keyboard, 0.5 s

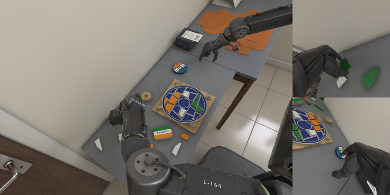R 264 642 646, 0 100 0, -99 0 12, 37, tips 12 5 105, 13 73 105, 5 37 62, -8 34 55, -18 33 50. L -191 692 336, -1 100 0, 99 1 -16, 17, tips 13 -19 105, 12 -59 105, 5 -37 60, -8 -34 54, -18 -33 48. Base. Camera 757, -8 83 55, 100 9 0

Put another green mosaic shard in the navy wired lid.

R> x1 L> d95 r2 w15 e54 x15
